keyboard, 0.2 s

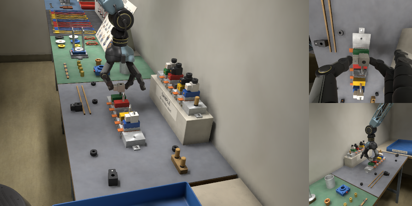R -101 562 1184, 0 100 0, 95 0 32, 42, tips 0 -33 175, 30 103 173, 0 32 178, -30 97 176. Camera 681, 4 47 88, 100 -9 0

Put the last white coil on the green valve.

> f5 x15
